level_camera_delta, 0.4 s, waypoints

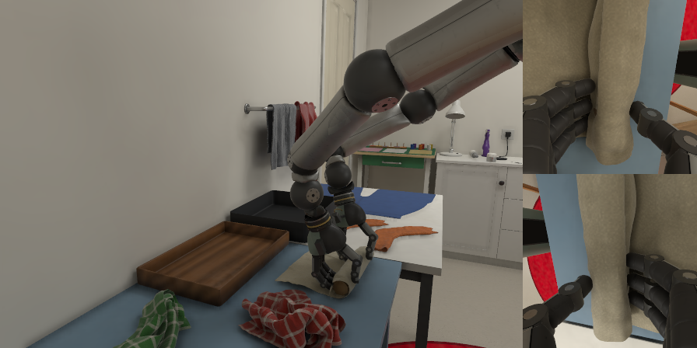R 270 416 950, 22 91 -34, -83 36 43, 34, tips 0 -27 144, 23 23 146, 0 25 146, -23 26 147. L 196 418 820, 40 92 2, 83 -35 -44, 37, tips 0 29 145, 23 -24 146, 0 -26 146, -23 -26 147. Camera 448, 0 19 98, 100 0 0

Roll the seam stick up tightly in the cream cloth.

R494502503503500504514t500492500i500510500m500508500r500507500 L494500503502500504512t500506500i500490501m500493500r500492500
